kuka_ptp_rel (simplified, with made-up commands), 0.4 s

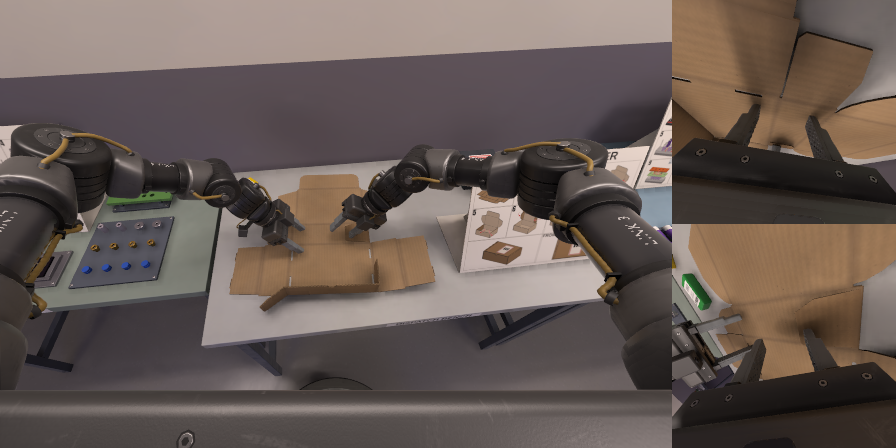R joints 75 16 -107 73 -38 11 -34, 562 -21 40, -1 55 -83, 2 -83 -55, 54. L joints 80 24 -124 80 -23 13 62, 549 103 18, 1 -53 -85, 100 2 0, 64. Torso joints 851. Base. Head 0 54. Camera 119 0 687, 58 0 -81, 0 -100 0

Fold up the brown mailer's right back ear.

R: PTP_REL {A1 5.86, A2 5.49, A3 0.08, A4 8.61, A5 -6.10, A6 -2.17, A7 2.65}
R: GRIP(54.6)
L: PTP_REL {A1 4.64, A2 2.75, A3 1.58, A4 6.82, A5 -3.12, A6 -1.51, A7 2.29}
L: GRIP(65.2)
